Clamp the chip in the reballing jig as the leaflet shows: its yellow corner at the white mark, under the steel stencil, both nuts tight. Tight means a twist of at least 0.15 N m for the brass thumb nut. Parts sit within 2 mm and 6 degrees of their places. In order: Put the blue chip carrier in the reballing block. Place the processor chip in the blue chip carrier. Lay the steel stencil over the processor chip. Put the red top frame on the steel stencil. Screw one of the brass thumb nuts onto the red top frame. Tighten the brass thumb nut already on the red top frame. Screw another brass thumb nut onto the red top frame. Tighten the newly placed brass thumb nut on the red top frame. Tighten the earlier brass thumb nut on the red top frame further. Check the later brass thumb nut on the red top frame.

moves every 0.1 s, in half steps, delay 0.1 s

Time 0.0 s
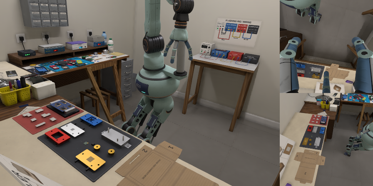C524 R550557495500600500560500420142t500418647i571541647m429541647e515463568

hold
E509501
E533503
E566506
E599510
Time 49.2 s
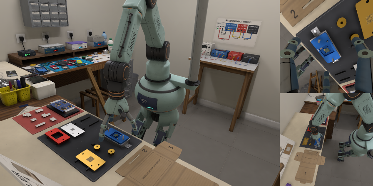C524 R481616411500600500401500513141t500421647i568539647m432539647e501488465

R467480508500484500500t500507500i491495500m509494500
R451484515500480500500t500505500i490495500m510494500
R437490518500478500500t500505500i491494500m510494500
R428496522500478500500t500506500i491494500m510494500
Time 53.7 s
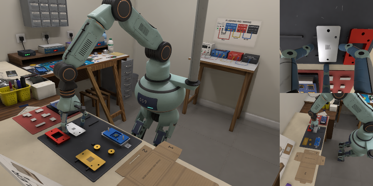C524 R429625427500600500409500458076t500454647i540523647m461523646e474502470

hold
Rt500512500i490494500m510494500
R500502500
Rt500504500i497498500m503498500
Rt500503499i495497499m504498499
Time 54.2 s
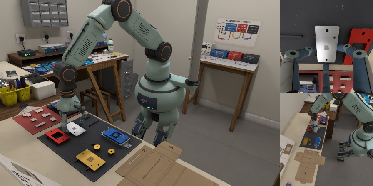C524 R429626427500600500409500458061t500462647i534520647m467519647e474502470

Rt500506498i490494497m507496498
Rt500508498m509495498
Rt500509498i489493497m509495498
Ri491492498
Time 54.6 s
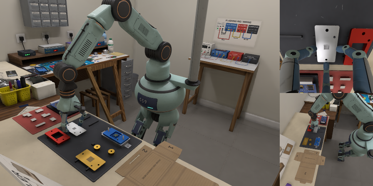C524 R429626427500600500409500458057t500463646i532520646m470517646e474502470

Ri492491498m506497498
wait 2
R501498498
R503496499i493490498
R502492501t500507498i495491498m504498499
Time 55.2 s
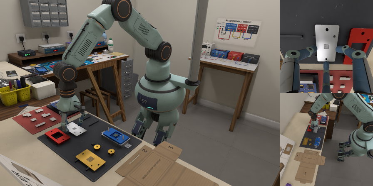C524 R429625427500600500409500458052t500465646i530518646m473516645e474502470

R500492500t500505499i494496499m504498500
R498488499i492497499m504497500
R500486500t500506499i492496498m504497499
R500490500
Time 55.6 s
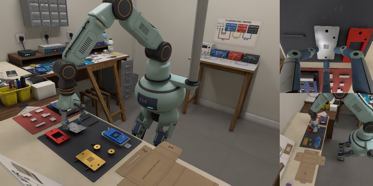C524 R429622427500600500409500458042t500469645i525517646m478513644e475500471

Rt500502500i498496499m499501501
Rt500501500i500497500m496502502
Rt500499500i501498500m495503502
Rt500499500i502499500m495503501
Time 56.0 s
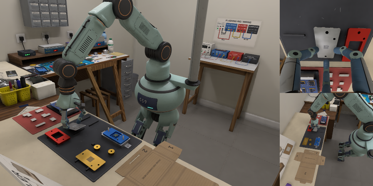C524 R429622427500600500409500458043t500469646i526516646m477513645e475500471

R500498500502500504500i502500500
R500498500504498505500t500499500i502501500
R503498499506498506500m498501500
R503498499508500510500t500501500i499499500m501500500
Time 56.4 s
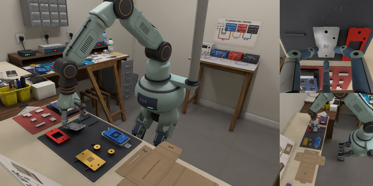C524 R429621427498600502410499457048t500467646i528516646m473516646e476500471

R501496498509498512500t500500501i501500501m499501501
R502496497510498513500
R504496498512498515500
R502496497510498513500
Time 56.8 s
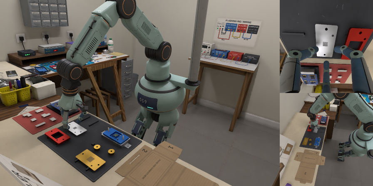C524 R429621427489599509411494456050t500467647i529516647m472517647e479499469

R502496497509498512500
R501496498509498512500
R501496498506498509500
R500498500506500506500
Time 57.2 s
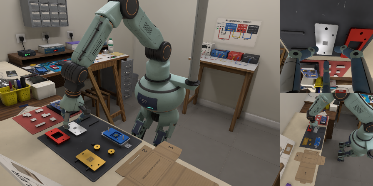C524 R429620427479597515412488454050t500467647i529516647m471517647e482499466

R500500500502500504500
hold
hold
R500500500499500497500t500494500i505503500m495503500
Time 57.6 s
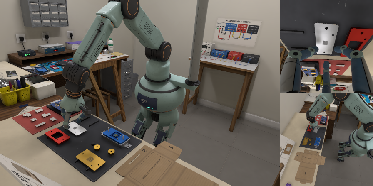C524 R429620427477596516412487453050t500467647i529516647m471517647e482499466

R500500500496502495500t500486500i512507500m488507500
R502500501494504491500t500487500
R503500502491504488500
R501500503490506487500
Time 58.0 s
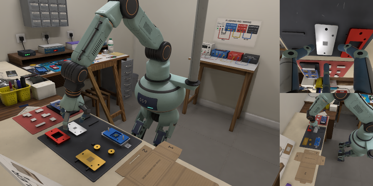C524 R430620427482597514411490455074t500454647i539522647m461522647e482499466

R501500503488506485500
R502500504486506484500
R503502502486506484500
R502504501490504487500
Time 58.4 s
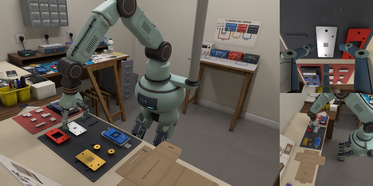C524 R430620427494600505408496460078t500453647i540523647m460523647e479498469

R502506501493504489500
R503510499
R502512501
R502512501498500499500
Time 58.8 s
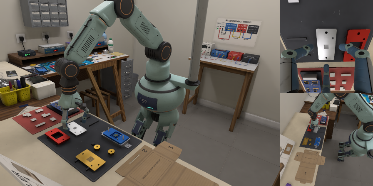C524 R431621427500600501407500462078t500453647i540523647m460523647e477499471

R500508500
R500504500
hold
hold
hold
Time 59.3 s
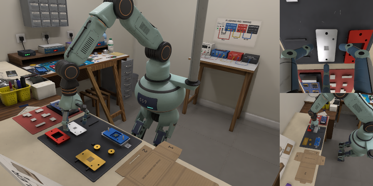C524 R431623427500600500407500462078t500453647i540523647m460523647e476500470

R493506503
R490510505
R492514505
R496514502
R499512502
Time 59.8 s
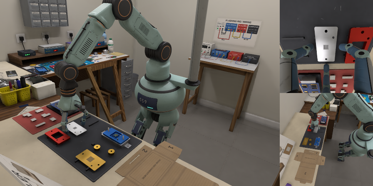C524 R430625428500600500407500462078t500453647i540523647m460523647e475501470

R500508500
R500510500
Rm499501500
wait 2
R502506501i501501501m499501501
